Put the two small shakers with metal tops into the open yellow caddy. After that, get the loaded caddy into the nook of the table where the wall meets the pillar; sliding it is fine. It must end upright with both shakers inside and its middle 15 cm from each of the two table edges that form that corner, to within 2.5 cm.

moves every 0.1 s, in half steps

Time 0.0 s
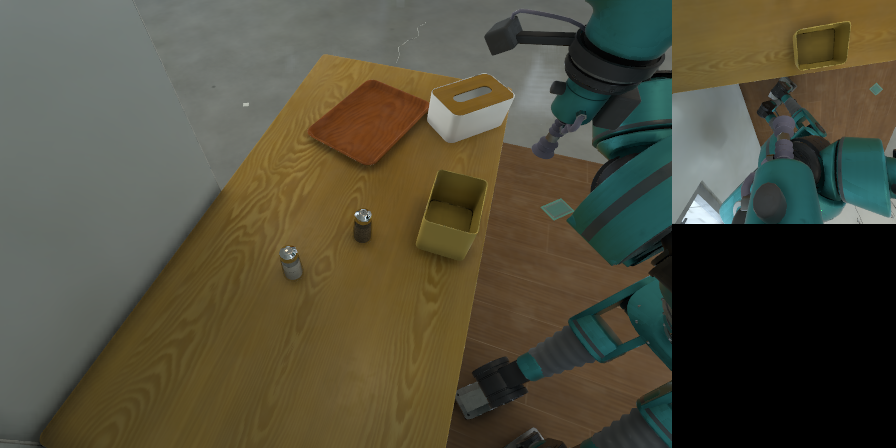C555 R556573327494600504528497596040e591545385

hold
hold
R496500499502498501500
R488502497502496501500
R478504493502494504500e476496496
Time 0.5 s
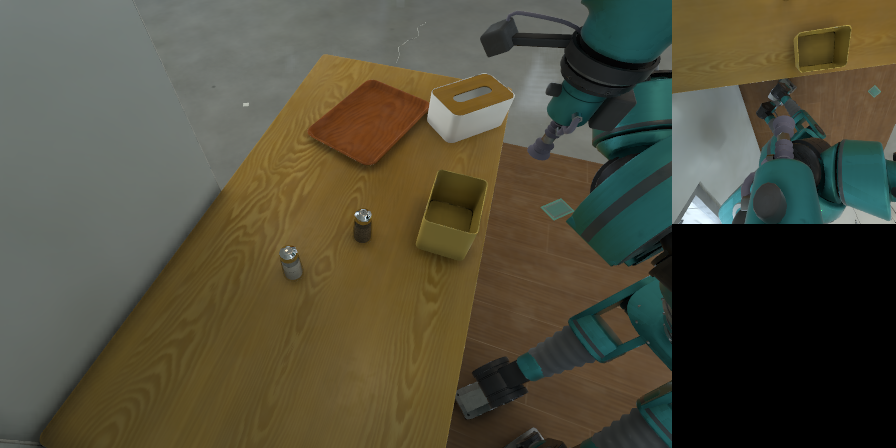C555 R554573327493600505526497596040e590544385

R470508490504490505500e466496497
R463510488504488505500e461496494
R457510486503486507500e455496492
R450514484503484509500e449500493
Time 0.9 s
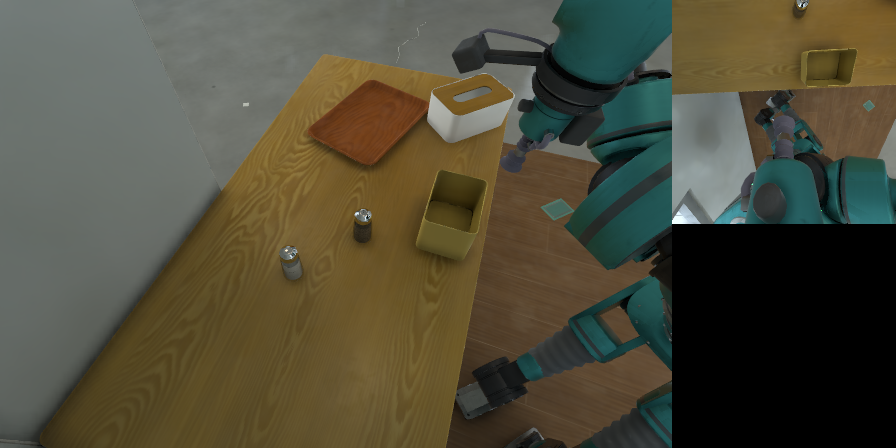C555 R545575324488599507517495598040e582543383

R444518480503482509500e444502490
R439522477501480510500e438510489
R435526475499478509500e436516489
R431530474498480511500e436520489
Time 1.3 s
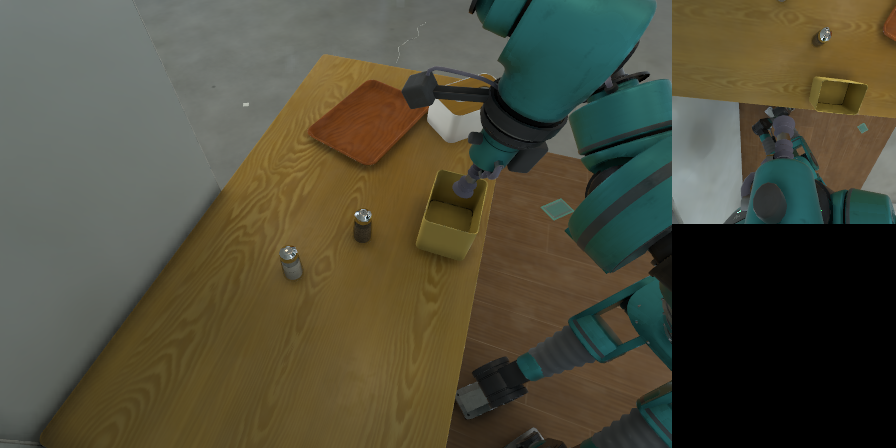C555 R532581319480598505501495600040e568545381

R429536473497480512500e437528490
R428540475495482511500e438538493
R426542478493484510500e442544493
R427546481492486512500e448548495
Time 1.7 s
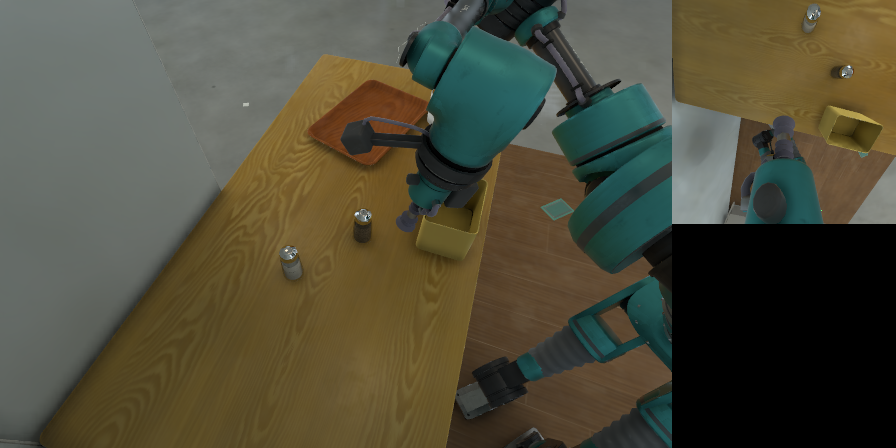C555 R515589313473596499489498599040e555552379

R428550486492488512500e455554499
R429554495494490513500e465556503
R431556503495494511500e472558506
R435556512497496512500e480556506
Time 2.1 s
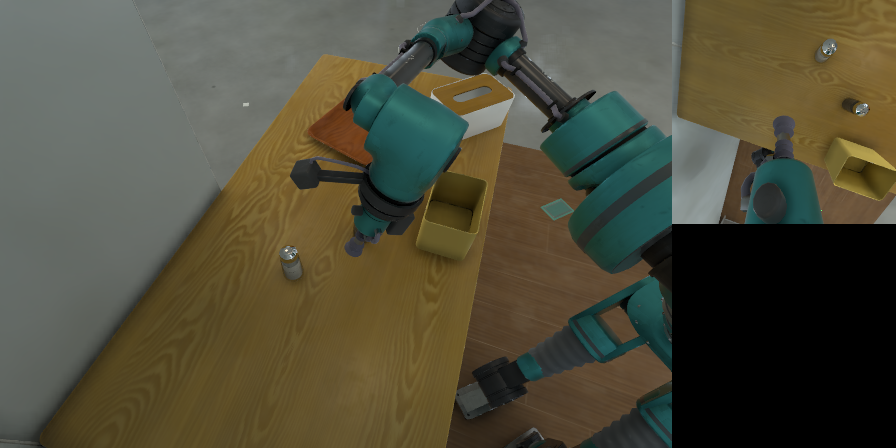C555 R500601313465594493483501598040e546564379

R439558520498500513500e489552510
R445558529500502512500e495552511
R450556537502502511500e501548513
R457552541503504509500e506540513
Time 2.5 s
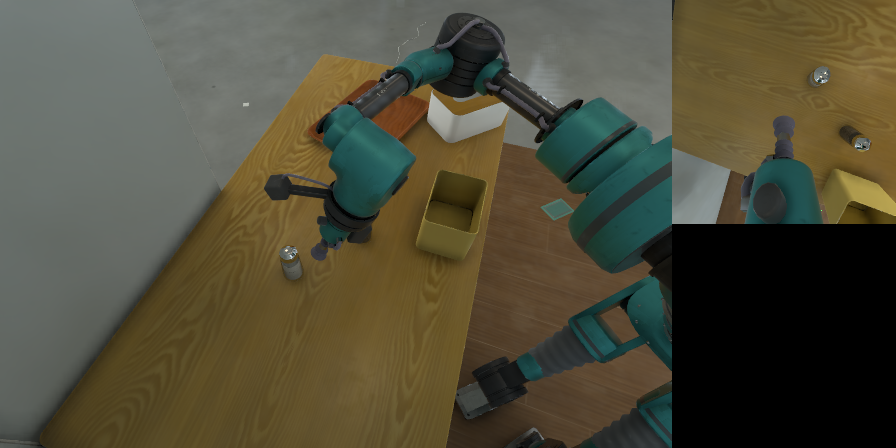C555 R488614320457590494484499599040e545575381

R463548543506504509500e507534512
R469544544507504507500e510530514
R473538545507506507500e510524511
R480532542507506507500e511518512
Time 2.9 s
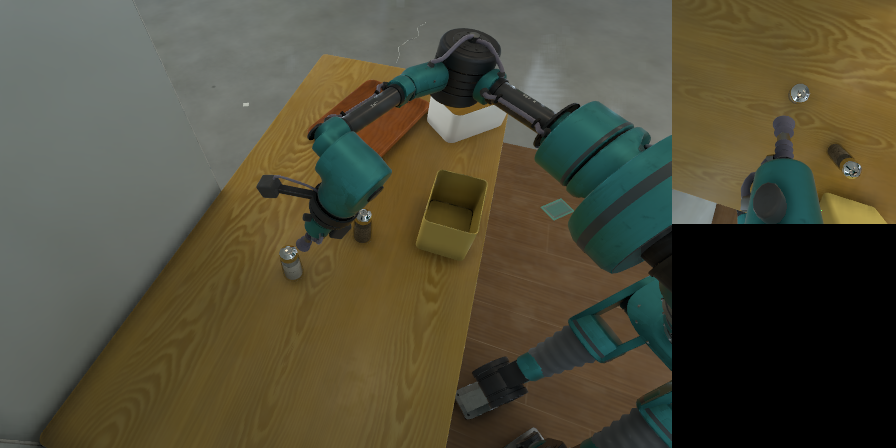C555 R481623329453588501488493599040e547582383

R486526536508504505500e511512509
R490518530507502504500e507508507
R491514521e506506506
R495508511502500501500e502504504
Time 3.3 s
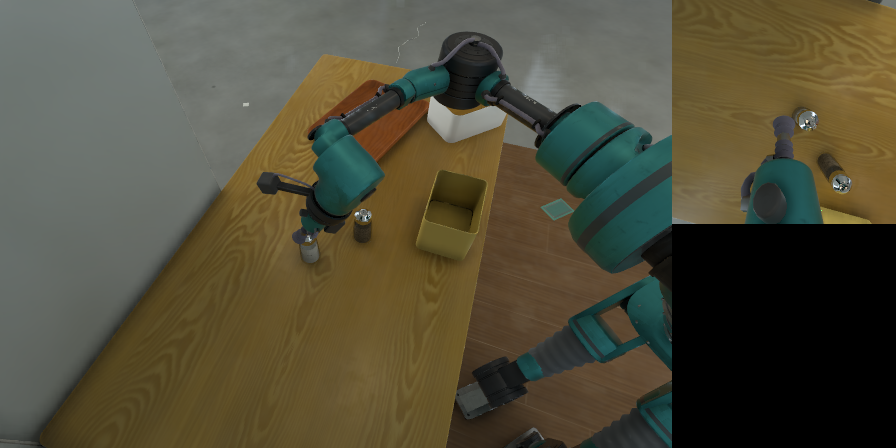C555 R479627335450587504489489599040e549584385

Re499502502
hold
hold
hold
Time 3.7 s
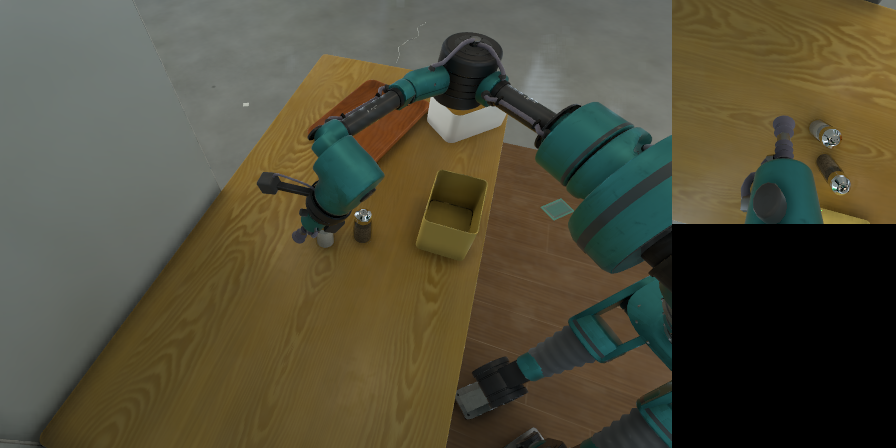C555 R479627335450587505489488599040e549584385

hold
hold
R515500514500504500500
R531500530500510500500
R547500545500514500500
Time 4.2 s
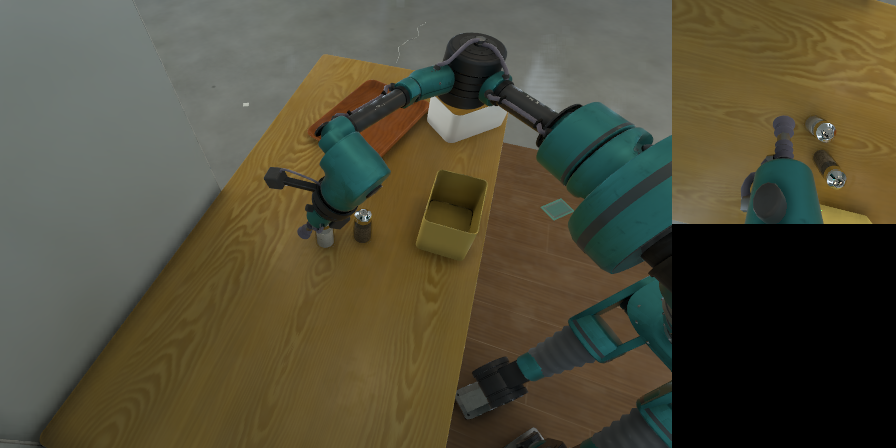C555 R482627338450587507493488599040e552585387

R554500552500514500500
R547498545500512500500
R534500532501510498500
R519500519501506498500
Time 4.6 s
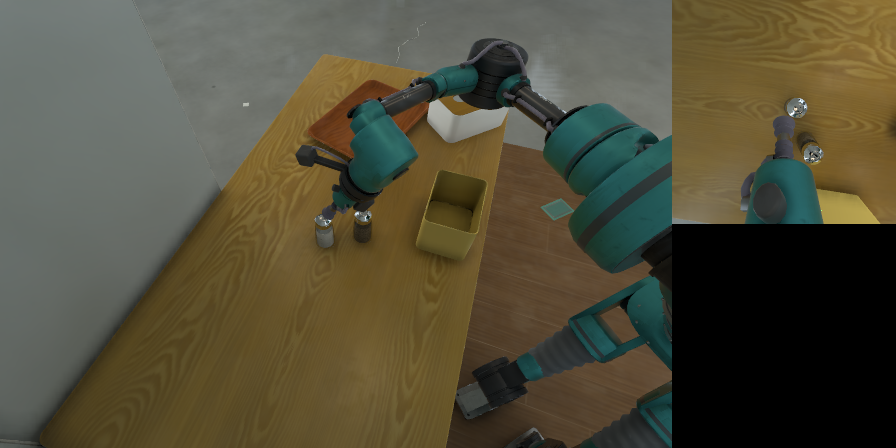C555 R492627348451587511502488599040e564591393

R510500511
hold
hold
hold
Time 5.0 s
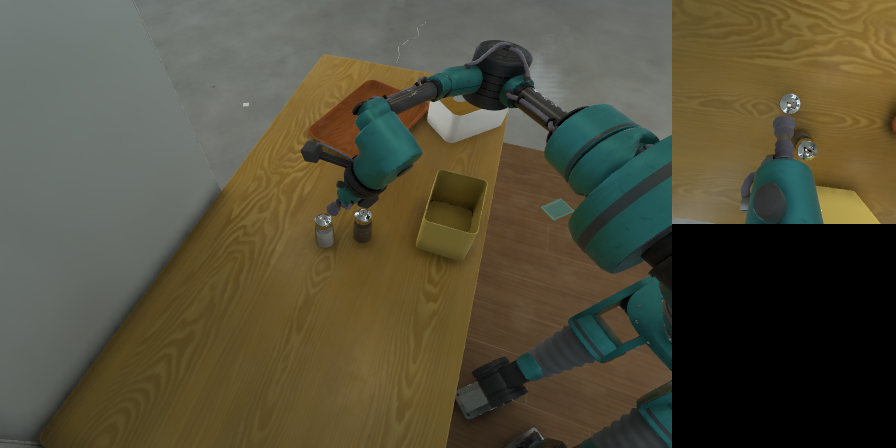C555 R494627349452587512503488599040e565592393

R496518507500500500460e500494500
R489536514
R487540516
R489536514
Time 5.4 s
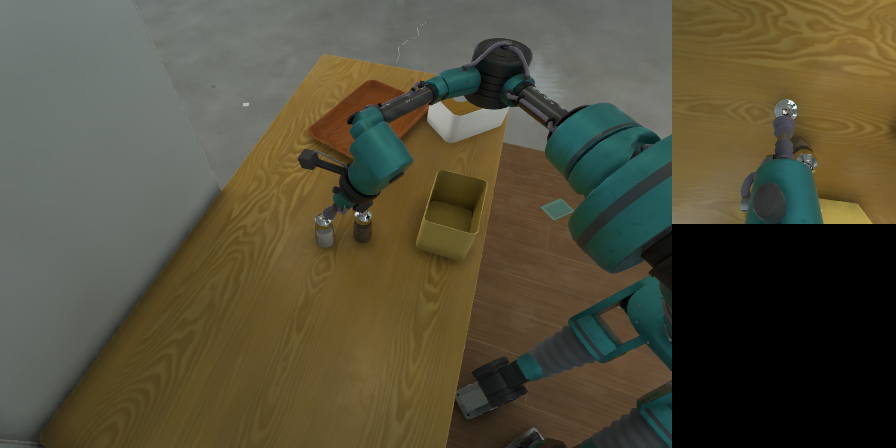C555 R491634352452587512503488599000e566591393

R493530510
R497522505
R499518502
R500516500
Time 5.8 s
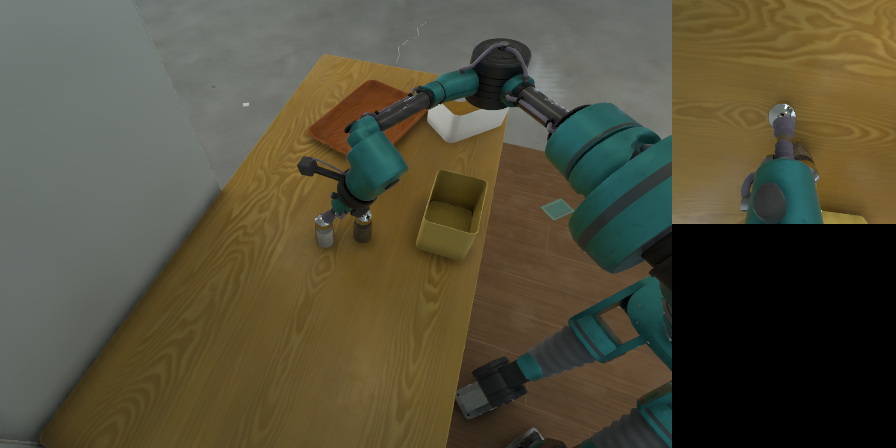C555 R491638353451587512503488599000e566591393

R500512500
hold
hold
R499488502
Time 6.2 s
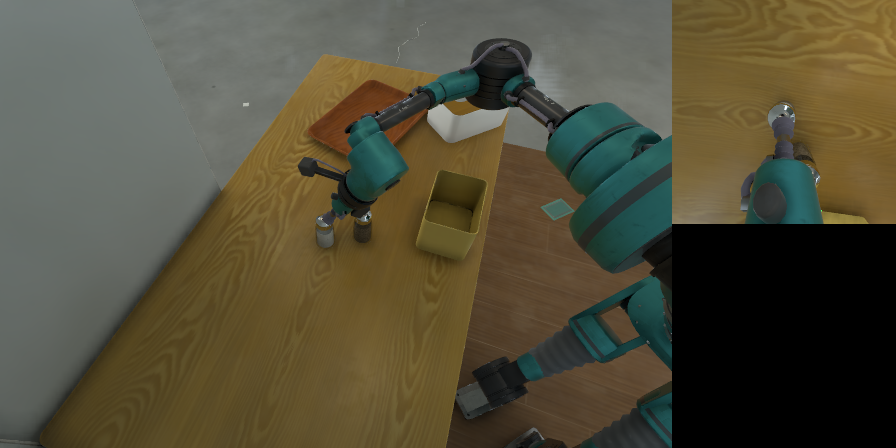C555 R491638353452587511503489599000e566591393

R499462502
R500430500
R503412499
R501400498
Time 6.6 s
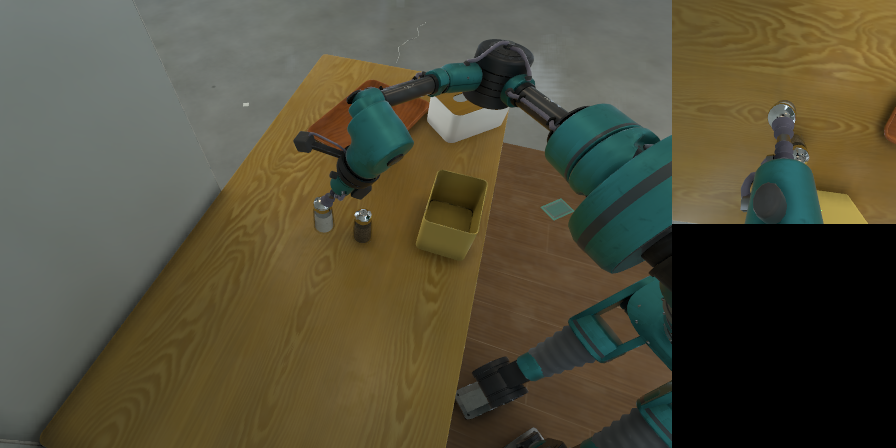C555 R491623353452587512503488599000e566591393

R506400502
R536420507500494500500
R568448516501486498500e548516514
R591474521499482497500
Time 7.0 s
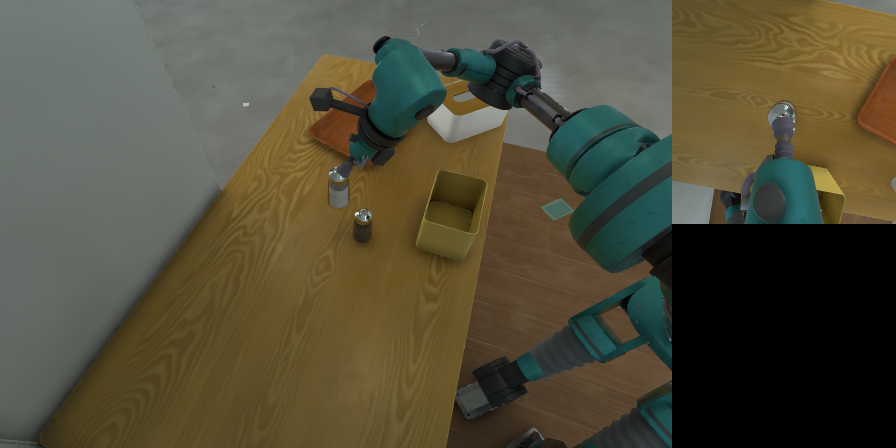C555 R501607355451587508496488599000e570592395

R602496523499482497500
R605504523499480497500
R605504523501480496500e598550499
R606506521501480496500e610536493
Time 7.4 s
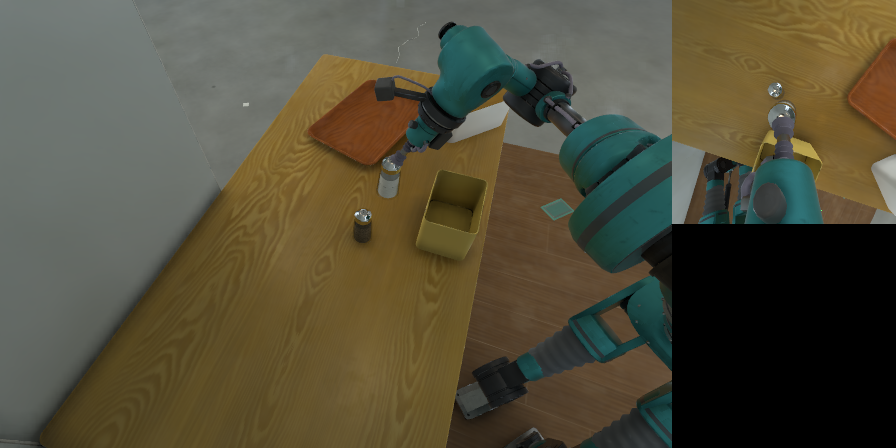C555 R524608360453588501481488597000e590603396

R607506522501478496500e621526483
R606504524499478497500e632512469
R602504523499480497500e637500458
R588502519501484496500e612500456
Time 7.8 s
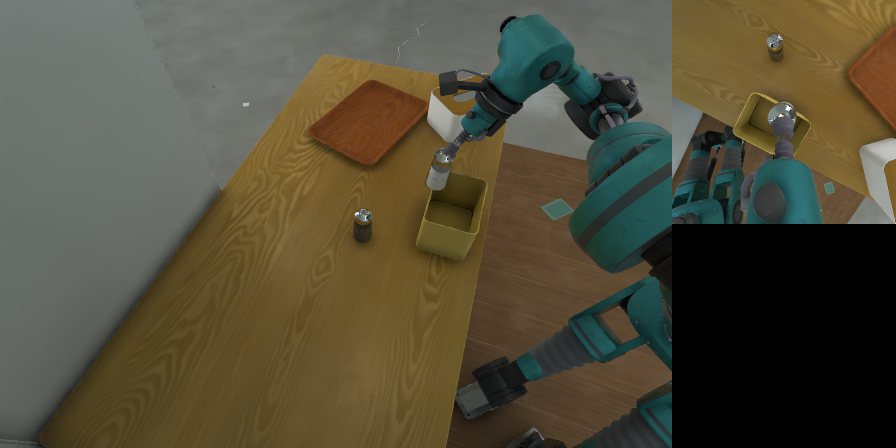C555 R547608365455589494466489593000e618607390

R570502514499486497500e583502456
R542502508e561496468
R521500504500496500500e535490482
R508500503
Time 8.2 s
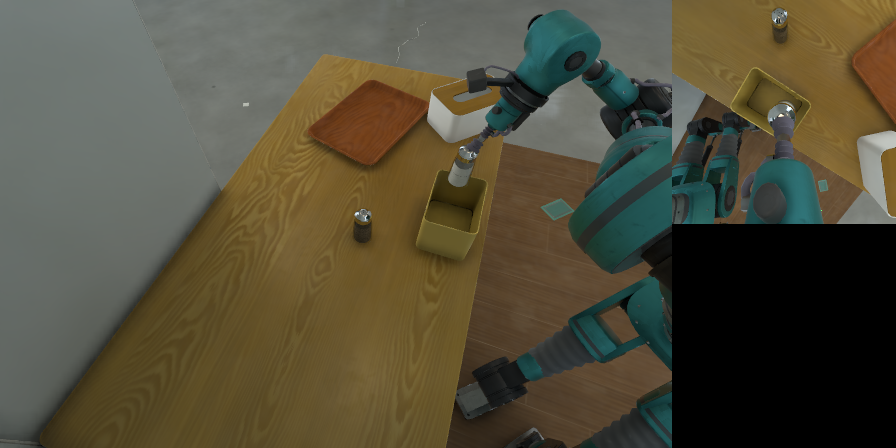C555 R555609367456589492461489591000e632607383

hold
hold
hold
R500522500500498500500
R502548501
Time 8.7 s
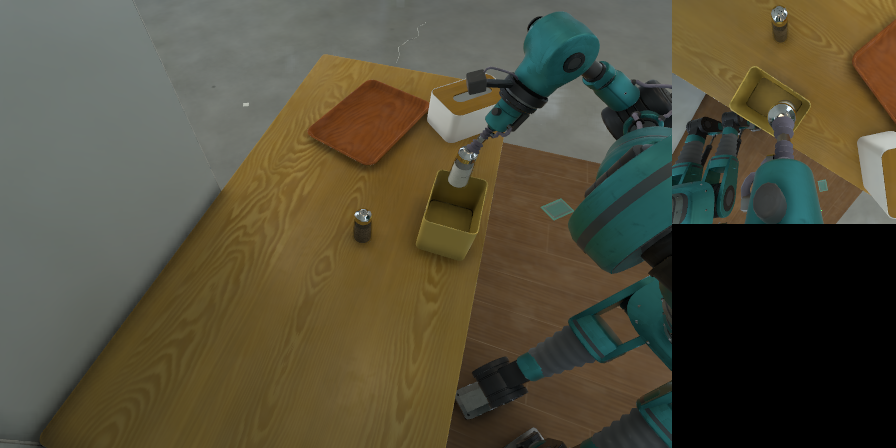C555 R555611367456590491460489591000e633608382

R503568502
R502582501
R503582499500498500500
R503574499
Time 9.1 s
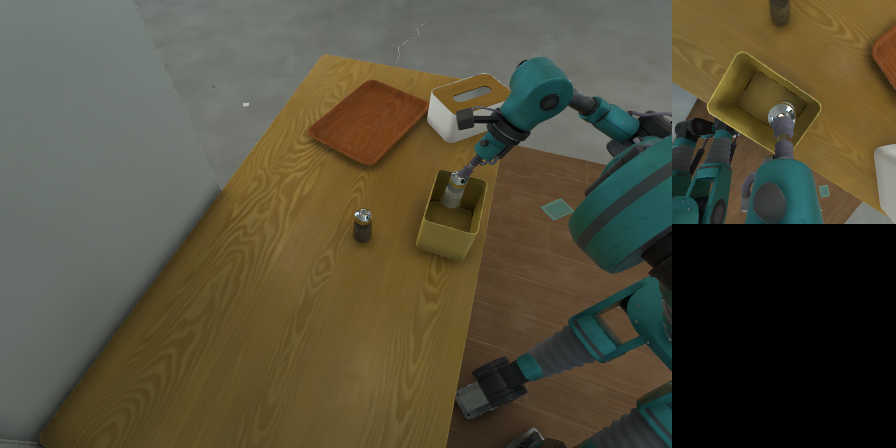C555 R555628367456590491459490591000e638618373

R500552500
R500532500
R500522500
R500520500500500500530
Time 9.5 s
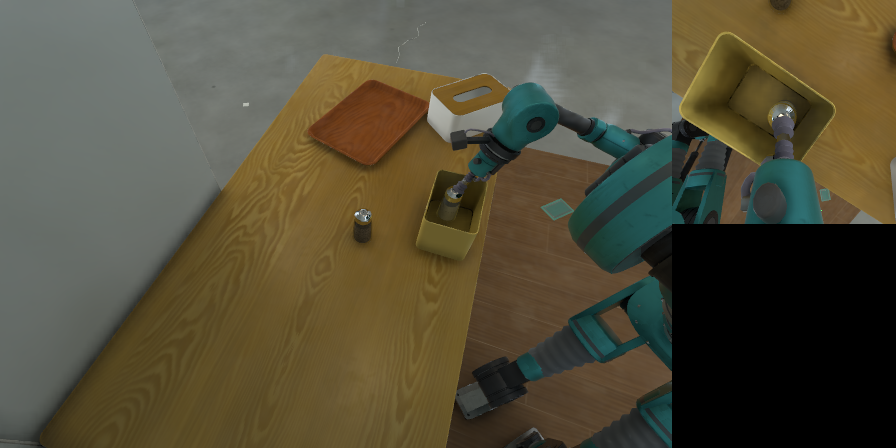C555 R555637367456590491459489591000e640622368

hold
hold
R500504500
hold
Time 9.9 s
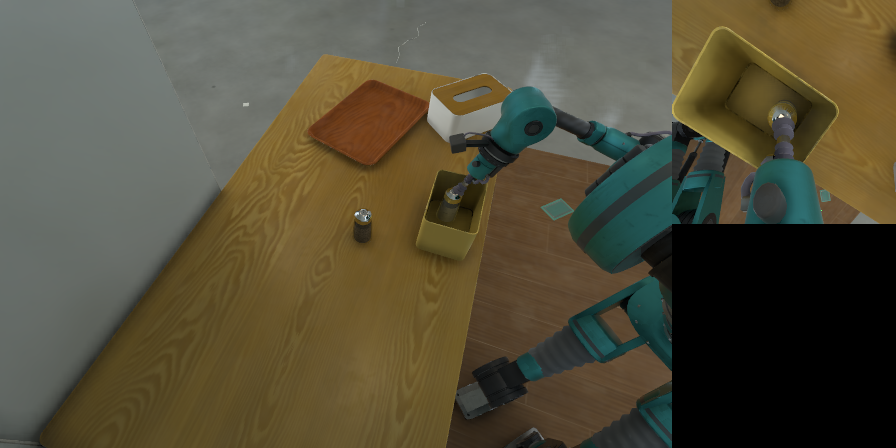C555 R555638367456590491459489590040e640622367

hold
hold
hold
hold
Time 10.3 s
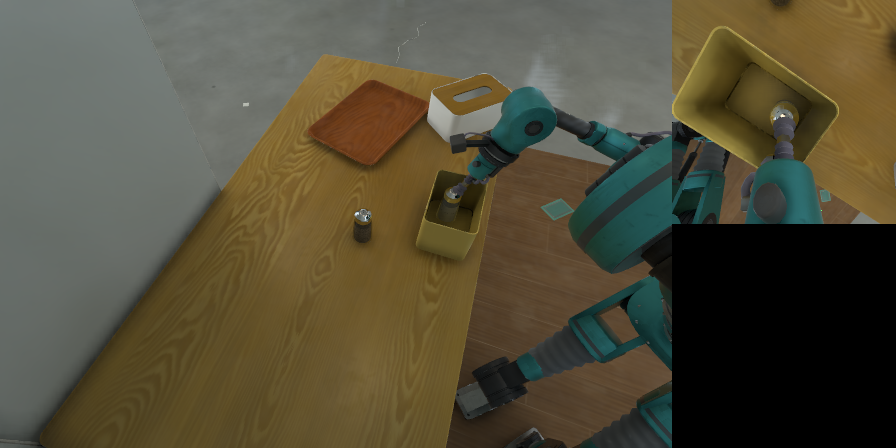C555 R555638367456590491459489590040e640622367

R502478501
R503454499500502500500
R491436496500508500500
R473430490500516500500
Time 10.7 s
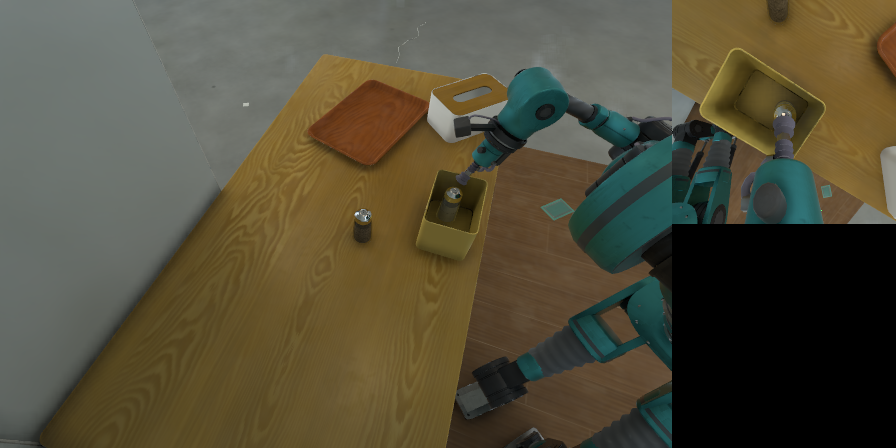C555 R554627367456590493463489592040e638618373

R441452481501530503500
R416482472499542504500
R404498468499546504500
R402502467501546506500
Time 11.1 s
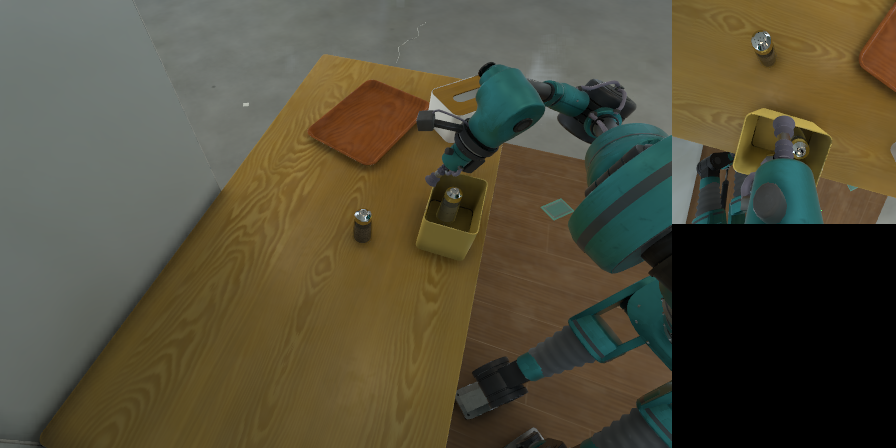C555 R536623360454589507492488599040e617610390

R404508468499536504500
R410514470499524504500
R425518475
R445520481
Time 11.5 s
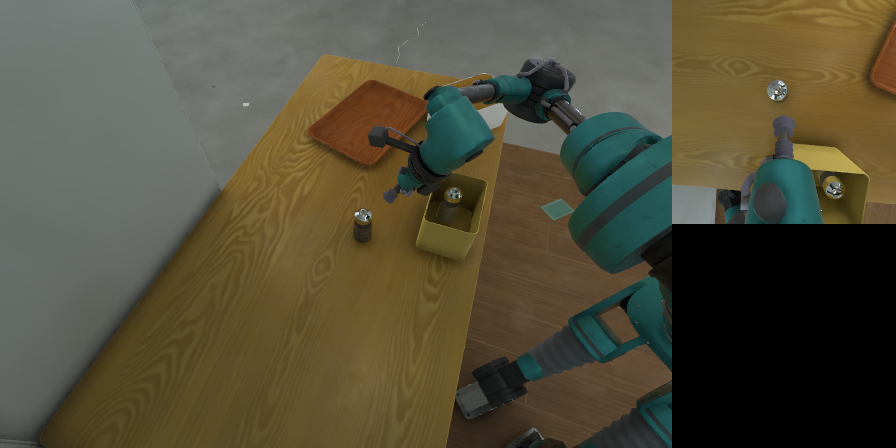C555 R518626354453587514507488599040e589602396

R469514489
R486506496
R496502499
hold
hold
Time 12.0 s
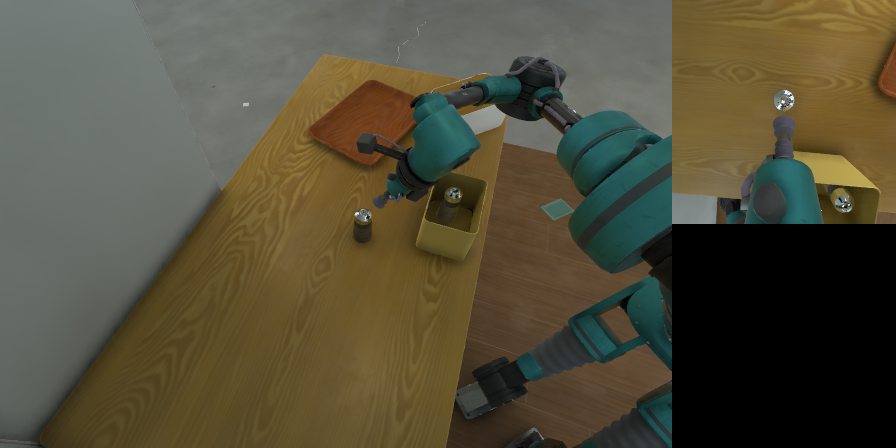C555 R515628353453587514507488599040e585601396

R489516502500500500460
R480532506
R477538506
R482534505
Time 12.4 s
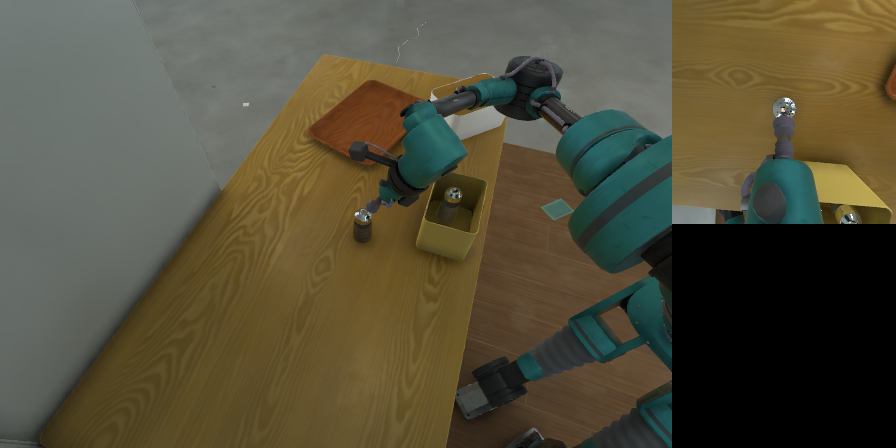C555 R511633354453587513507489599000e583600396

R488528504
R494520501
R497518501
R500516500
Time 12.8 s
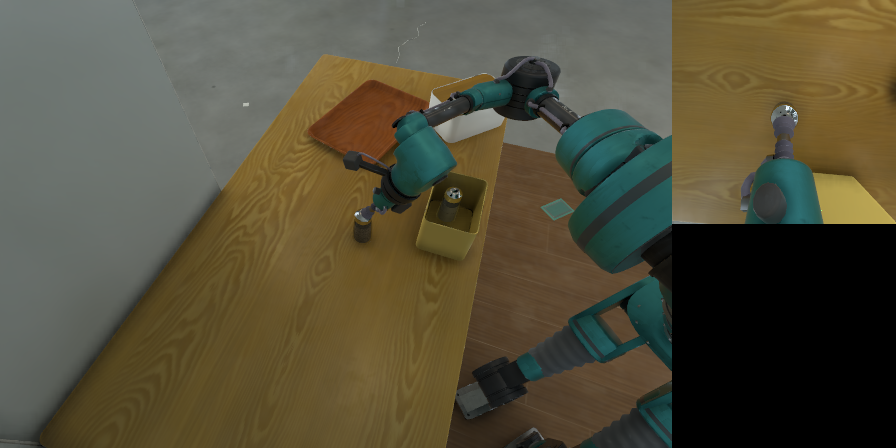C555 R509638355453587514507488599000e582600396

R502510501
R499510502
hold
hold
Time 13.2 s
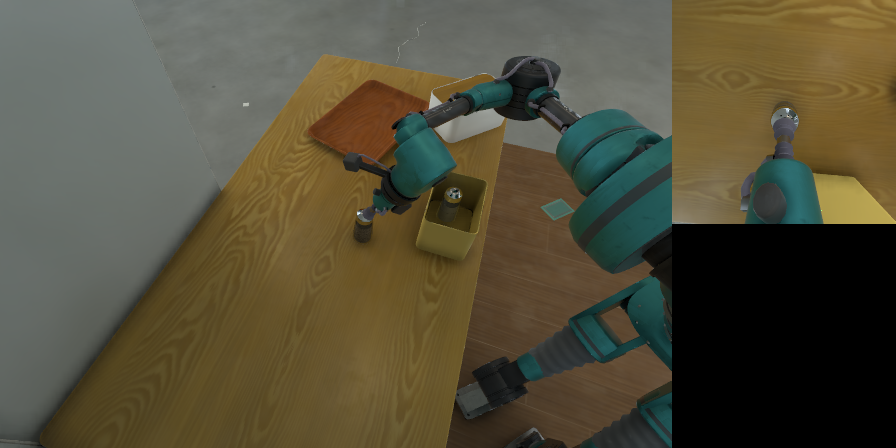C555 R510639355453587513507489599000e582600396

R502486501
R506462502500498500500
R519436500500488500500e519498503
R536422500500476500500
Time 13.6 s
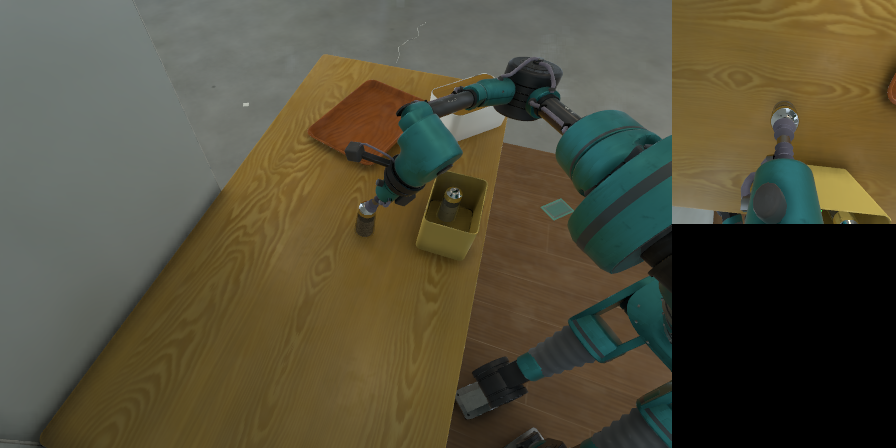C555 R511631355453588511503489599000e584601396

R549416501500468500500
R555416500499464502500
R559428500499462502500
R562444500500462500500
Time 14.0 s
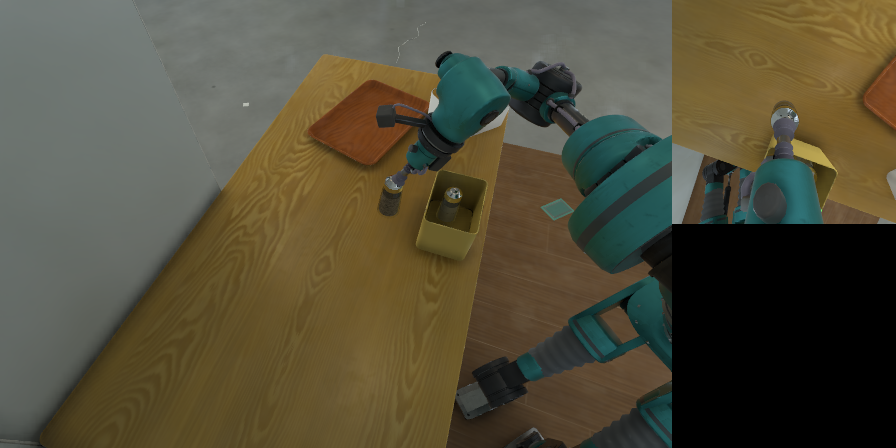C555 R523613355452588499478489597000e594605396

R558464499501462498500
R552478500502462497500
R552490500502462497500
R555498500501462496500e551510488
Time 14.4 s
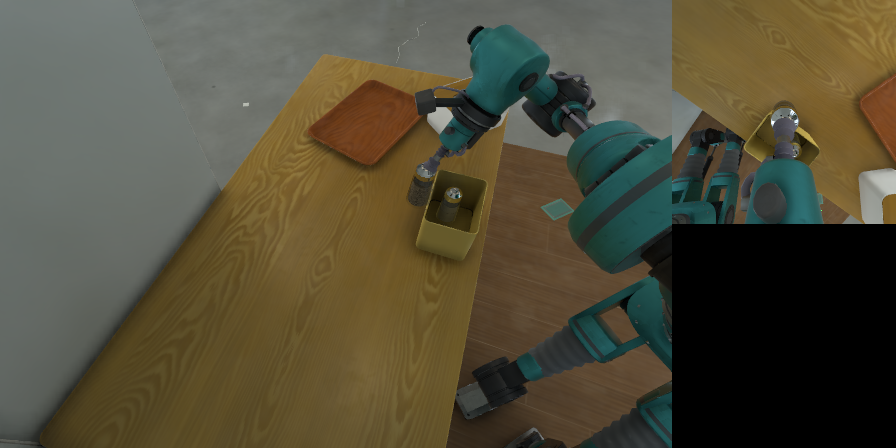C555 R536608355456589487451488586000e602609394

R555502500501462496500e561500487
R555504500502464497500e565496485
R545504501501470498500e562494485
R536502500499476497500e551486488
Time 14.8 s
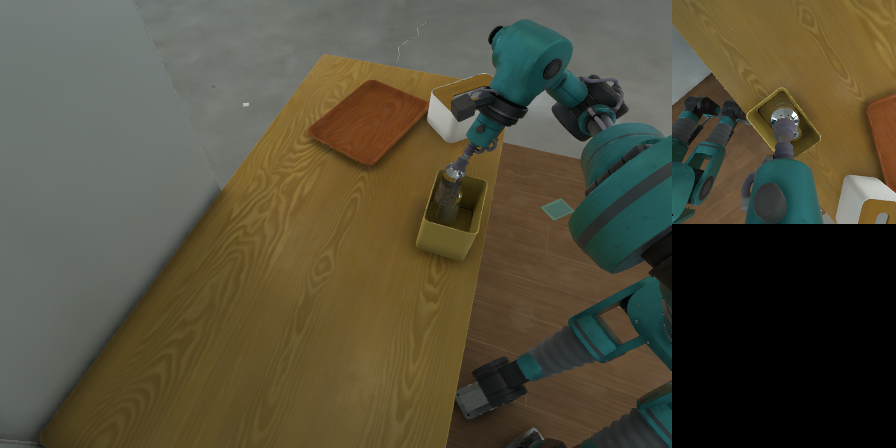C555 R547609355463590477430489570000e615608391

R522502500499484497500e536482492
R510500499500492500500e519488496
Re508496498
hold
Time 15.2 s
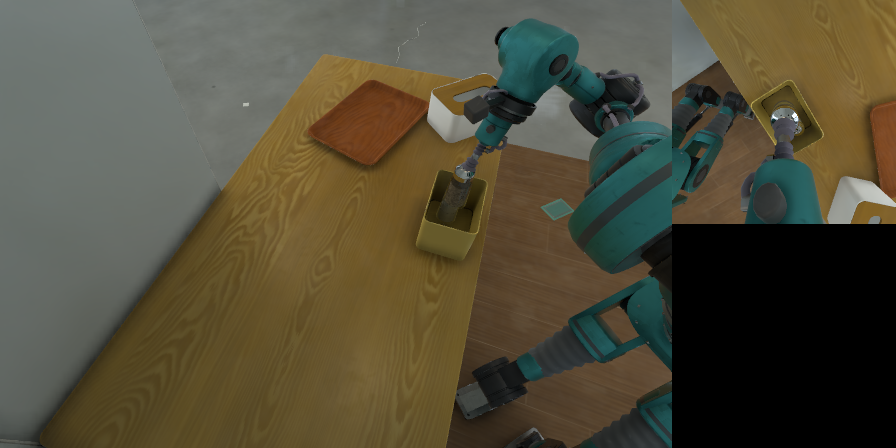C555 R550609355466590474424490565000e620606390

hold
R499522502
R501548503
R501570503
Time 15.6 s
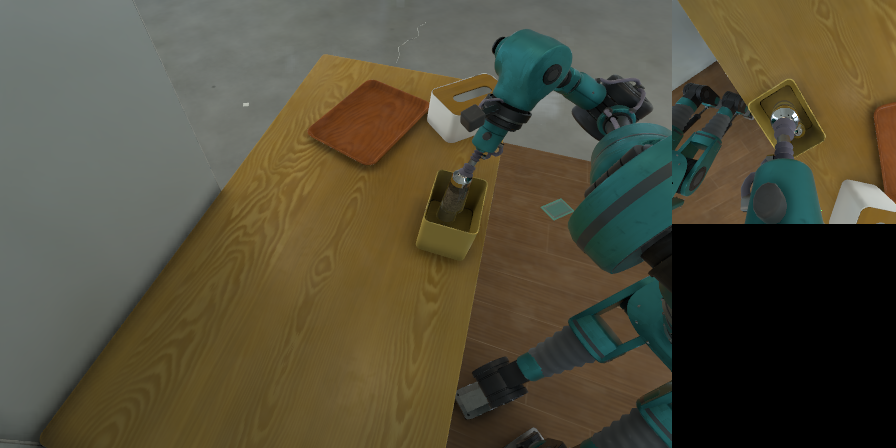C555 R550614355466590474424490565000e622608388

R501582503
R500582500
R500574500
R500552500
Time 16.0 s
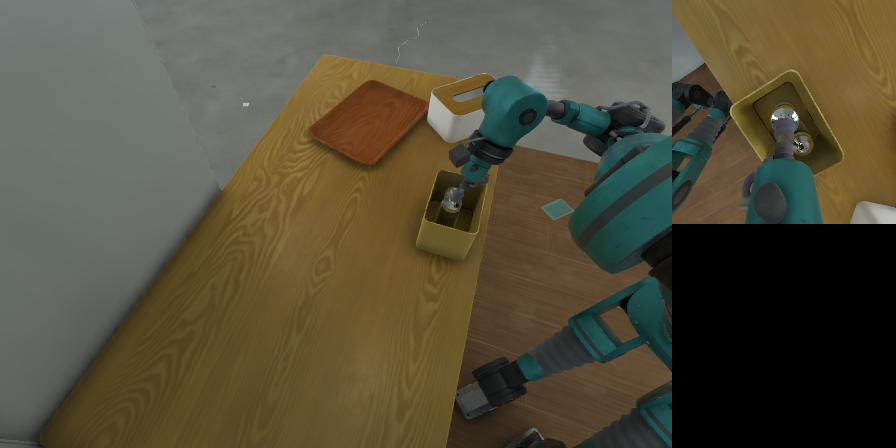C555 R550632355466590474424490565000e629617380

R500532500
R502522501
R502518501500500500530
R500510500
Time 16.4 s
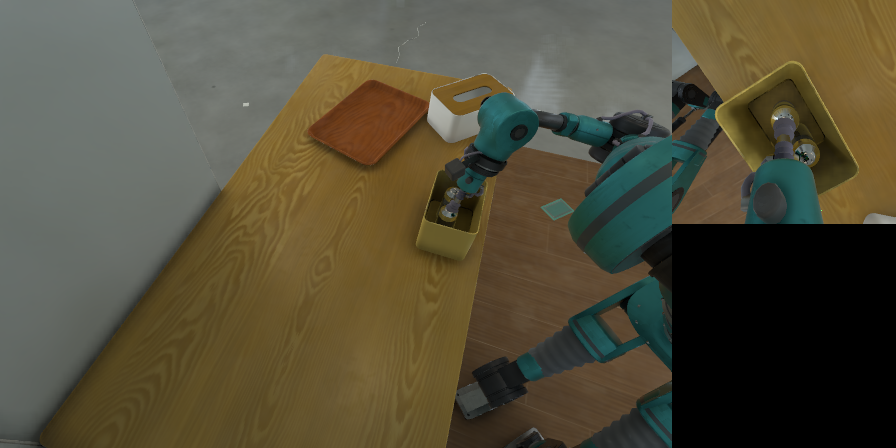C555 R550638356466590474425490565000e631619378

hold
hold
hold
hold
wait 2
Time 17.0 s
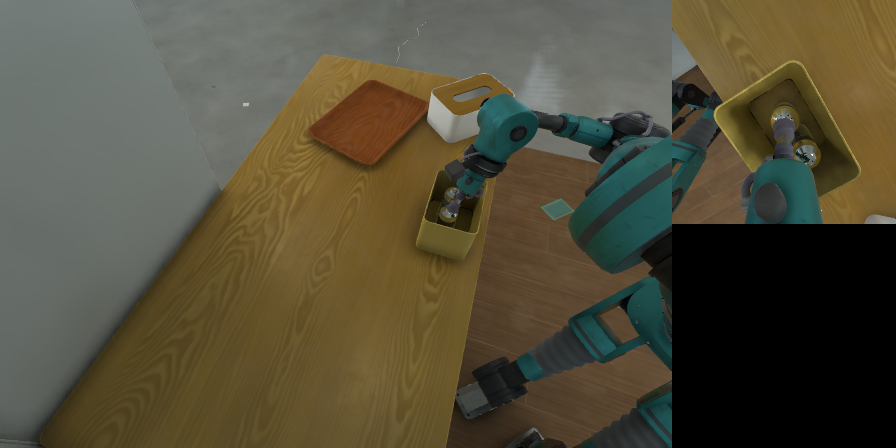C555 R550638355466590474425490565040e631619378

R502482501
R506458506
R515440517498500499500
R527436532495498497500
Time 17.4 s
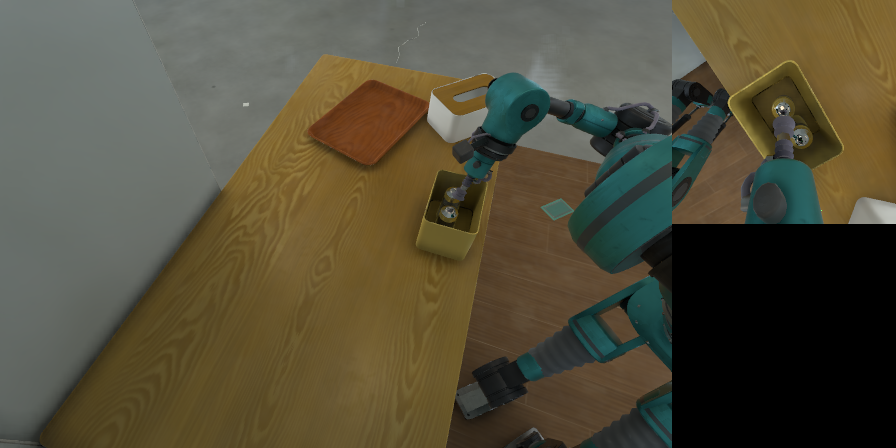C555 R552630357466590474425490565040e631616380

R539464554491496496500
R549496572485496493500
R553514577485494490500e542482475
R552518574487494491500e538468482
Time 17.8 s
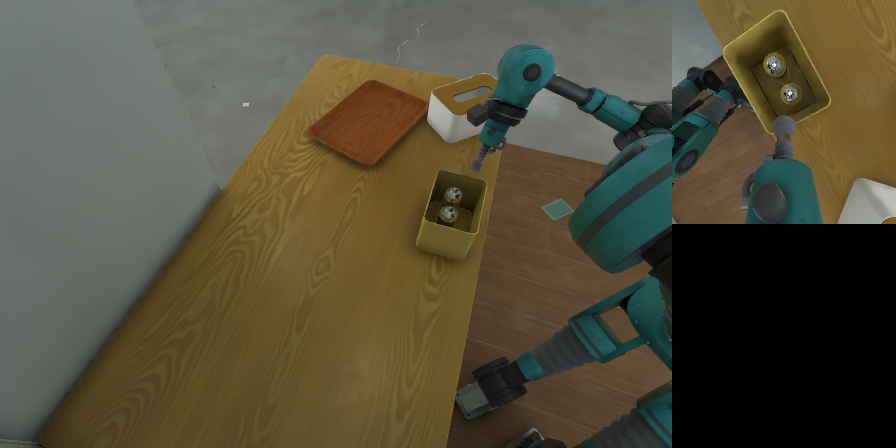C555 R562626371471589464422500563040e638612375

R542516561490496493500e523472491
R529510543493498496500e509486497
R517506525e501498498
R508504513499500497500
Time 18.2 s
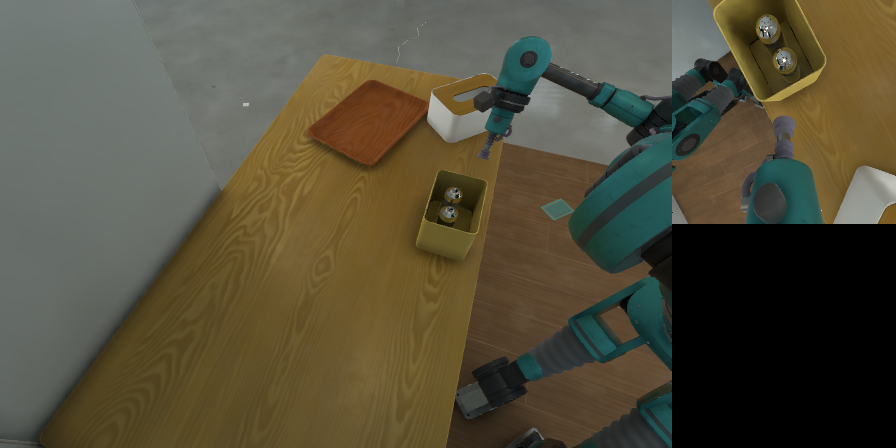C555 R569629382475587458421506561040e642609374

R504502505
hold
R500500500500500500500
hold
R498504499
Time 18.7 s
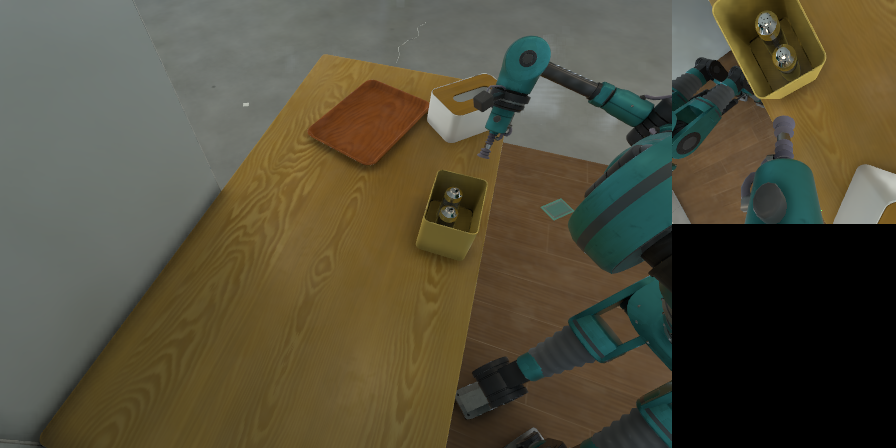C555 R569629382476588458421507561040e642609374

R498524496
R498548492
R496572488
R494582484
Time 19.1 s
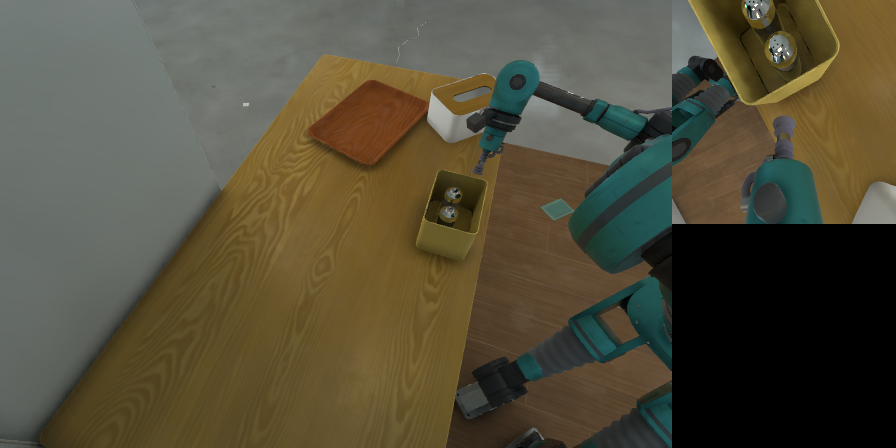C555 R568641380476587458421507561040e642613371

R491566480
R490544475
R488522464
R481508452500498500500
